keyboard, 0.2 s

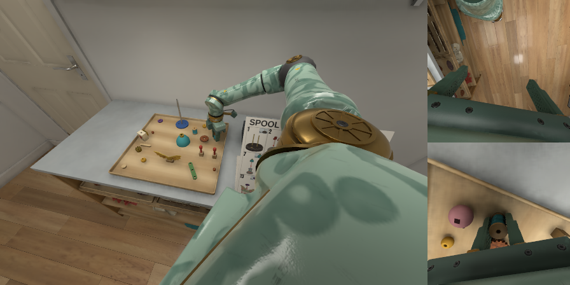R 12 530 514, 1 100 0, 41 -1 -91, 26. L -382 222 -133, 0 100 0, -57 0 -82, 110. Base. Head -55 48. Camera 548, 0 74 67, 100 0 0

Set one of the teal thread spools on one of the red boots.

R> r13 x7
